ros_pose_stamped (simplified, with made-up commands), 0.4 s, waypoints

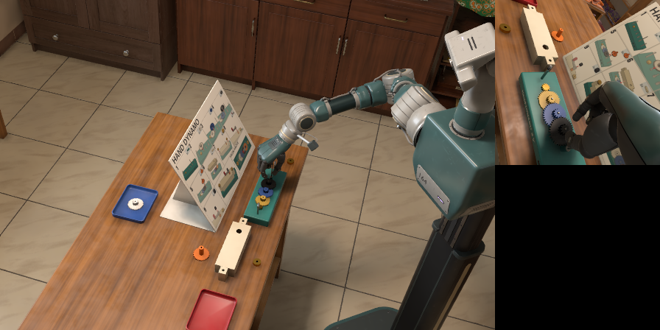R 310 -451 101, 1 -1 -100, 100 8 0, 8, tips 15 29 124, 16 62 125, 6 43 73, -10 40 65, -22 39 59. Base. Camera 969 752 1481, -31 -64 -70, -92 38 6
pose: {position: {x: 0.3100, y: -0.4512, z: 0.1007}, orientation: {x: 0.678, y: 0.735, z: -0.001, w: 0.005}}
gripper: {position: 0.0085}
thumb: {thumb_x: 0.0151, thumb_y: 0.0292, thumb_z: 0.1238}
index: {index_x: 0.0156, index_y: 0.0621, index_z: 0.1246}
middle: {middle_x: 0.0062, middle_y: 0.0434, middle_z: 0.0733}
ring: {ring_x: -0.0099, ring_y: 0.0402, ring_z: 0.0654}
little: {little_x: -0.0216, little_y: 0.0392, little_z: 0.0589}
base: {forward: 0.0000, left: 0.0000, turn_left: 0.000}

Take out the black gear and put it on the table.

pose: {position: {x: 0.3085, y: -0.4526, z: 0.0995}, orientation: {x: 0.678, y: 0.735, z: -0.003, w: 0.003}}
gripper: {position: 0.0102}
thumb: {thumb_x: 0.0151, thumb_y: 0.0286, thumb_z: 0.1249}
index: {index_x: 0.0154, index_y: 0.0650, index_z: 0.1257}
middle: {middle_x: 0.0061, middle_y: 0.0434, middle_z: 0.0736}
ring: {ring_x: -0.0099, ring_y: 0.0400, ring_z: 0.0657}
little: {little_x: -0.0209, little_y: 0.0387, little_z: 0.0588}
